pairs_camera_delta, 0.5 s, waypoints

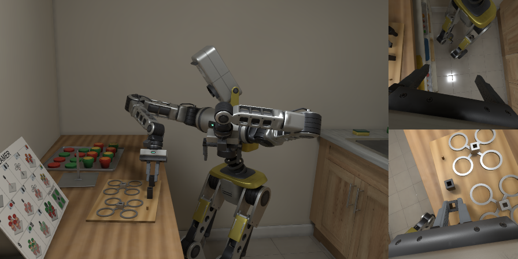R -174 204 1374, -5 97 -23, -100 -4 3, 21. L 103 107 1248, 2 78 63, 99 7 -12, 110. Base. Camera 607, 4 -97 -24

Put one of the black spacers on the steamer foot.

R: position x=-168 y=-94 z=+32 rotation rx=-0.4 ry=-5.8 rz=-1.7 grip=-21 | L: position x=-1 y=+0 z=+0 | base forward=+0 left=+0 turn_left=+0.0
